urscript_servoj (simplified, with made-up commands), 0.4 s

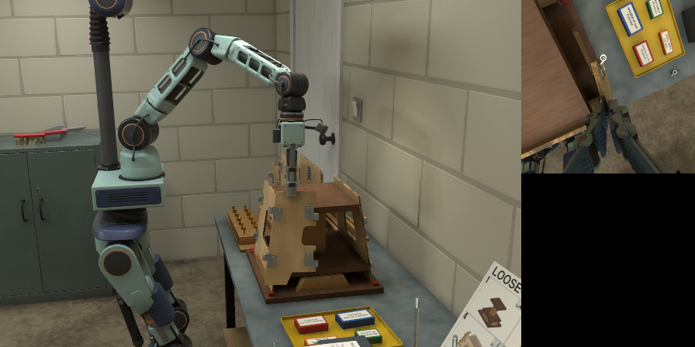R joints 18 38 -37 80 17 64 -47, 438 -414 315, -4 -14 -99, -13 -98 14, 5. Torso joints 406. Base. Camera 118 -1864 742, 16 96 -25, 99 -17 -2
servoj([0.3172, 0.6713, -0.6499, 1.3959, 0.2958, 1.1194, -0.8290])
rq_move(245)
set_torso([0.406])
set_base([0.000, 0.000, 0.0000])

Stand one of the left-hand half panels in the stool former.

servoj([0.3533, 0.6982, -0.5831, 1.3863, 0.3252, 1.0758, -0.9457])
rq_move(255)
